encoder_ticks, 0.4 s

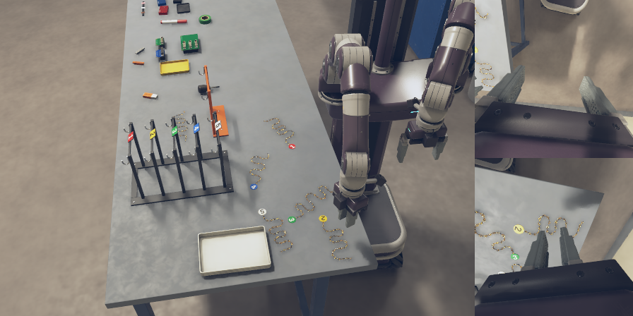R joints 8 35 22 75 0 45 57, 538 -254 98, 5 0 -100, 91 41 5, 24. L joints -32 26 0 99 0 55 32, 413 -27 208, 0 0 -100, 0 100 0, 94. Torso joints 716. Base. Camera 1322 -561 1214, -69 0 -72, 6 100 -6
2138,2446,2300,2896,2054,2562,2700,24,1689,2341,2053,3172,2048,2673,2407,94,716,0,0,2048

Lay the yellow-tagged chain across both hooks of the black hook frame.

2120,2618,2238,2722,2044,2604,3005,24,1689,2341,2053,3172,2048,2674,2407,94,716,0,0,2048
